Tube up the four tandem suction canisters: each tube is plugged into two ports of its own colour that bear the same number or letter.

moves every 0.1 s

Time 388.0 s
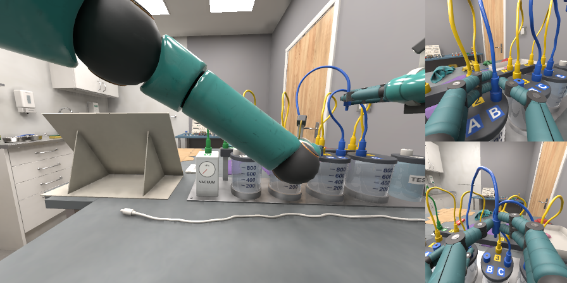C508 R588484346489499599599490511006t500488644i512511646m488512646e627461224 L566517360555500584583509445006t500511644i512487646m488487646e472477297

hold
L500505502498500501500
L500508502497500501500
L500511502496500501500
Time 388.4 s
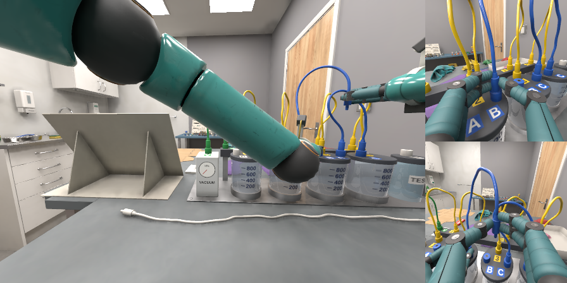C508 R588483346489499599599490511006t500488644i512511646m488512646e626461224 L566517360555501584583509445007t500511644i512487646m488487646e472477297

L500513502
L500514502497500501500
hold
hold
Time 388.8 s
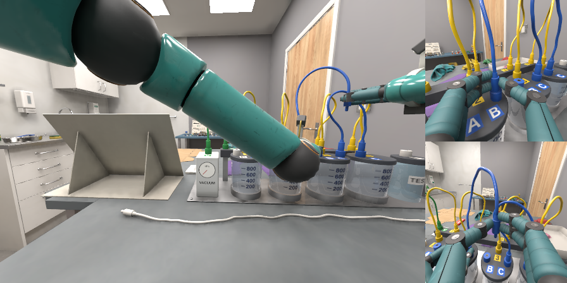C508 R588484346489499599599490511006t500488644i512511646m488512646e626461225 L566517360554502584583509446007t500511644i512487646m488487646e472477297

hold
L500509502
L500506502
L500505502
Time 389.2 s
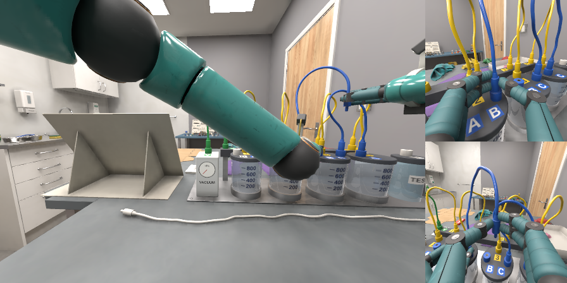C508 R588484346489499599599490511006t500488644i512511646m488512646e626461225 L566517360555503584583509445007t500511644i512488646m488487646e472476297

hold
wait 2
Lt500469480m500526487
Lt500478487i500519491m500518491
Lt500497498i500502498m500502498
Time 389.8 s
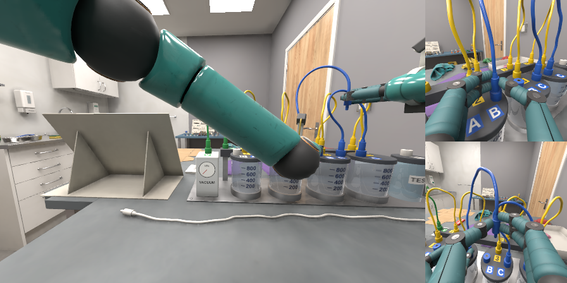C508 R588483346489499599599490511006t500488644i512511646m488512646e626461224 L565517360555503584583508445007t500512644i512487646m488487646e472476297

Lt500511501i500490500m500491500
Lt500513502i500489501m500489501
Lt500514502i500489501m500489502
Lt500506501i500495501m500491501
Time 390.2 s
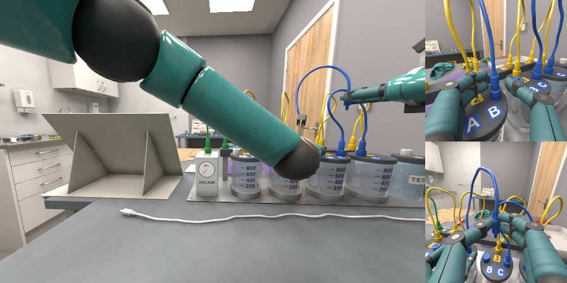C508 R588483346489499599599490511006t500488644i512511646m488512646e626461224 L566518360555504584583508445031t500525646i512476647m488478647e472476297

L499502501t500501500m500493501
L499502500i500501500
R500502501499501500500 L498501498i500501500
R499503501499502501500 L496500495
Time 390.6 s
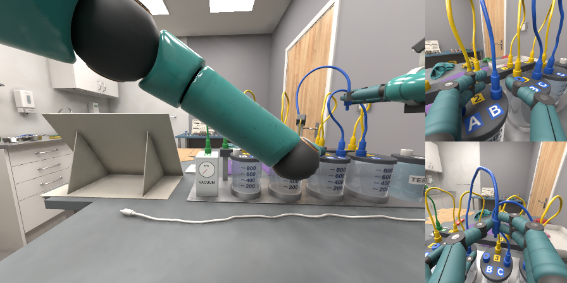C508 R588484346490500600599490510006t500488644i512511646m488512646e626461224 L565518359555504584583508445033t500525645i512476647m488473647e472476297

R497504500499503502500 L492499489m500499500
R496508500498505503500 L489496485m500501500
R495516503499508503500 L483490485
R493527507500511503500 L479486488m500503500
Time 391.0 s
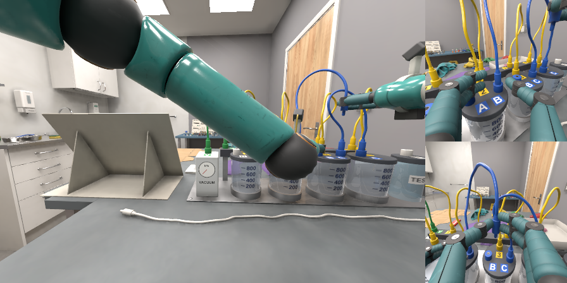C508 R587489347500500600600495500006t500488644i512511646m488512646e625461228 L559514353555504584583508445033t500525645i512476647m488474647e467471299

R493537514502508500500 L477490496
R493540520504501497500 L477494502499500501500m500502500
R492529521502492496500 L481497503
R490514519499487497500 L485498502500500500500
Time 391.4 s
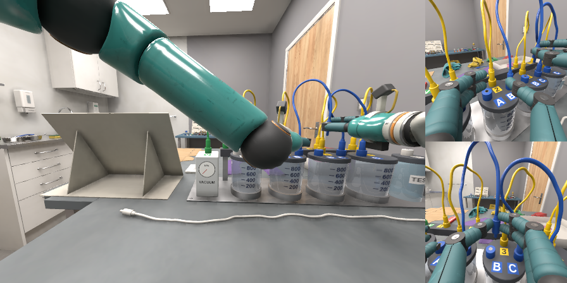C508 R583502355496497600600491503006t500488644i512511646m488512646e621472238 L550511353555505583583508445031t500525645i512476647m488476647e458465301

R493511512498489498500 L484498501
R496515505498494499500 L483500501
R498512502 L487500501
R499508500 L493500501
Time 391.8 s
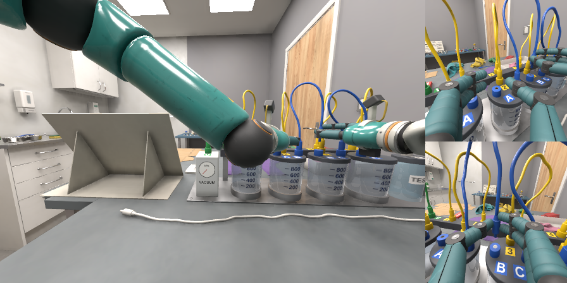C508 R581507358488499599599490512006t500488644i512511646m488512646e620475239 L544511353555505584583508445031t500525645i512476647m488476647e452464302

L497500501
hold
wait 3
R501505501
R501510501499500500500
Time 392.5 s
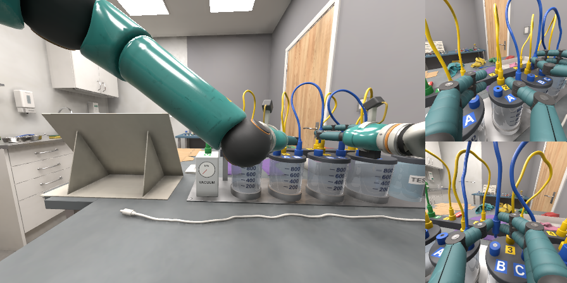C508 R581508358488499599599490511006t500488644i512511646m488512646e620476239 L543511353555505584583508445031t500525645i512476647m488476647e451464302

R500513501
R500512500
R500510500
R500509500
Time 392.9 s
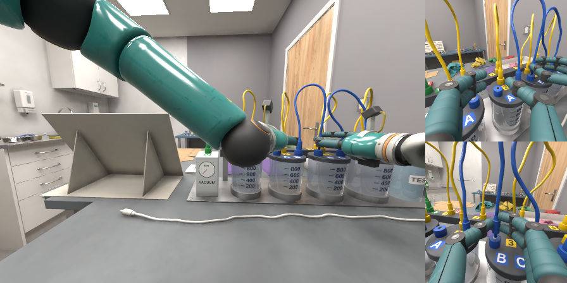C508 R581513358488500599599490512006t500488644i512511646m488512646e619479240 L543511353555505584583508445031t500525645i512476647m488476647e451464302

R500509500
R500510500
R500510500
hold
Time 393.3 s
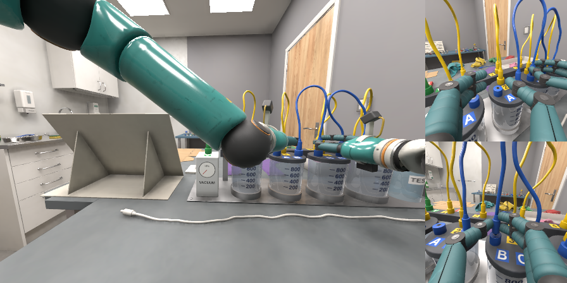C508 R581514358488499599599490511006t500488644i512511646m488512646e619481241 L543511353555505584583508445031t500525645i512476647m488476647e452464303

hold
hold
R501509500t500530482i500476487m500475487
R501513500t500532480i500474486m500473486e498502502
R500517500t500532479m500473485
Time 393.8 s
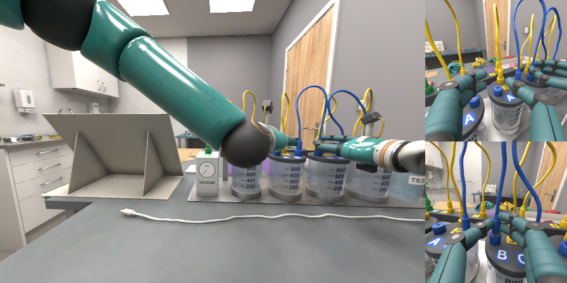C508 R582515358489498599599490511006t500488644i512511646m488512646e619481241 L543511353555505584583508445031t500525645i512476647m488476647e452464303

R500520500t500532479i500473485m500472485
R501523499
R501521499
R501522500
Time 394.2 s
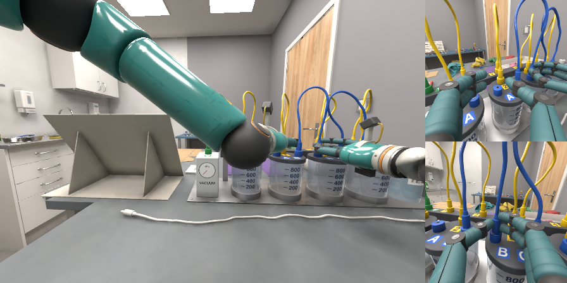C508 R582517358489496599599490511006t500488644i512511646m488512646e618483242 L543511353555505584583508445031t500525645i512476647m488476647e452464303

R501521500
R501516500
R501511500
R501507500
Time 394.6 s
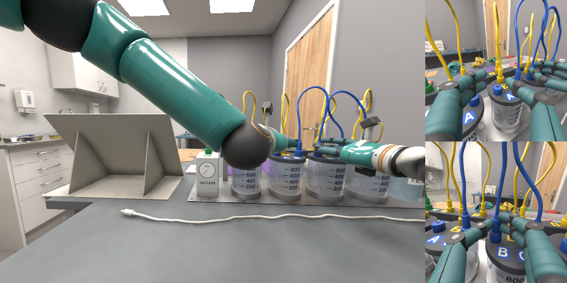C508 R582516358489498599599490511006t500488644i512511646m488512646e618482242 L543512353555505584583508445031t500525645i512476647m488476647e452464303

R501504500
R501503500
hold
hold
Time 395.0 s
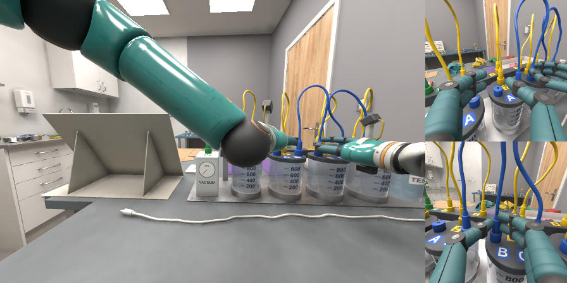C508 R581516358488499599599490512006t500488644i512511646m488512646e619481241 L543511353555505584583508445031t500525645i512476647m488476647e452464302

hold
Rt500531480i500474486m500473485 Lt500504500i500496500m500497500
Rt500522487i500482491m500481490
Rt500503497i500499497m500498497 Lt500503500
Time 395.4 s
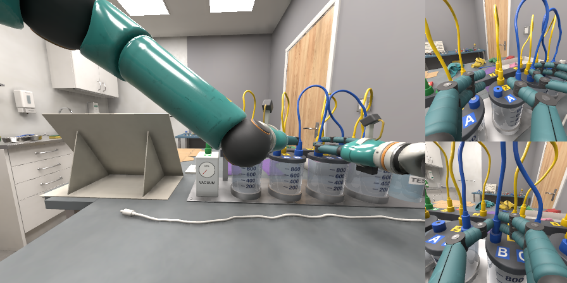C508 R581516358488499599599490512007t500488644i512511646m488512646e619481241 L543510353555505584583508445037t500528645i512473647m488474647e452464302

Rt500489501i500511500m500510500
Rt500487502i500513501m500512500
Rt500486503i500513502m500512501
Rt500494501i500506501m500505501
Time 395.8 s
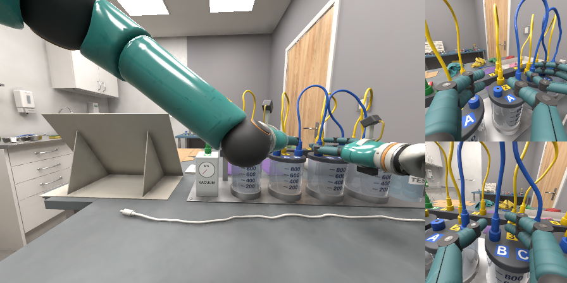C508 R582517358488500599599490512032t500474646i512524647m488524646e619481241 L543511353555505584583508445038t500528645i512473647m488473647e451464302

Rt500499500i500501500
L500500500
R500500498t500501500 L499496499500501499500
R500497495 L499490496501501499500
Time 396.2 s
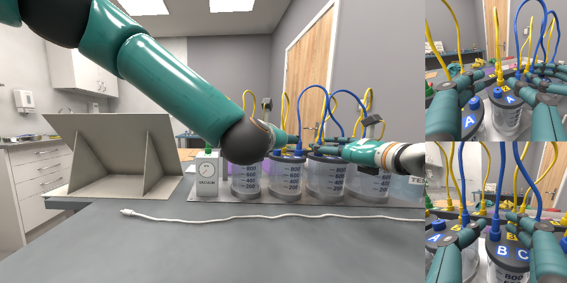C508 R582516357488500599599490512032t500475646i512524646m488524647e619481240 L543509353555504583583508444038t500528645i512473647m488473647e451463302

R501493490 L498479493502502498500
R501488486 L498470491503502497500
R497475483500499500500 L497467491503502496500
R493463481500498500500 L497469491502502496500
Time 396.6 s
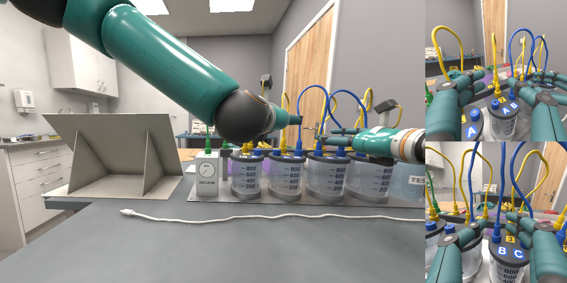C508 R581507350487500599599490512032t500475646i512524646m488524647e622476236 L542496349558498582581506442038t500529645i512473647m488473647e447457302

R490454481501498500500 L498474492502502497500
R489452482503498501500 L499478494502502498500
R492451482505498501500 L498479494502502498500
R497450482506499501500 L498476494502502497500
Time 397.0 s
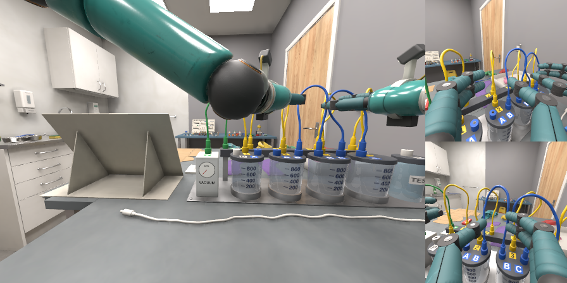C508 R577486342485495599598490514032t500475646i512524646m488524647e625464228 L541485346560494580580505440038t500529645i512473647m488473647e443451300

R501450480508499501500 L498474492502502497500
R504453478511499501500e506485476 L498470491503502497500
R505458475513499500500 L498462489504503496500
R503463472513498499500 L497455488504503495500
